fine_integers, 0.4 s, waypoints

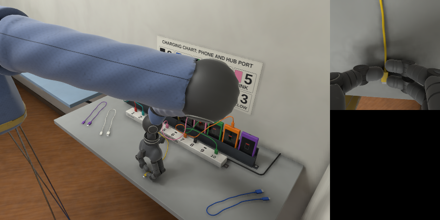R 500 -367 857, -6 5 -100, 6 -100 -6, 3, tips 0 -14 158, 15 9 159, -15 14 161. Base. Camera 39 -950 1661, 58 61 -54, 73 -69 1
49971,-36696,85656,-30833,-1005,915,303,0,-1411,15820,1517,923,15940,-1517,1361,16053,0,0,0

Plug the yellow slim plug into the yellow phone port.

49984,-36708,85638,-30832,-1003,908,0,0,-600,15439,1517,476,15640,-1517,563,15656,-3,1,1
